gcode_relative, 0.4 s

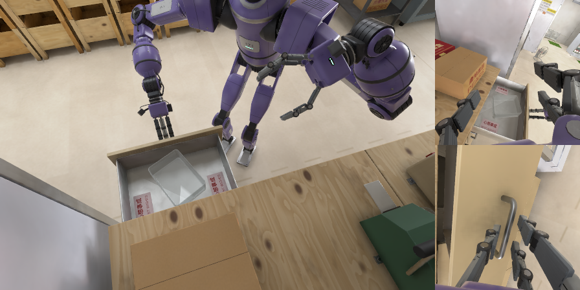R 491 -202 76, 54 54 -64, -44 -47 -76, 28. L 482 214 579, 71 -58 -40, -39 -79 47, 103. Camera 883 262 1001, -44 -22 -87, -47 89 1

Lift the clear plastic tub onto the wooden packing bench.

T1 G91 G1 X-5.4 Y-15.4 Z50.7 A-6.3 B-4.6 C10.6 S28.3
T2 G91 G1 X28.1 Y-35.7 Z-69.1 A-1.4 B10.7 C8.0 S85.0
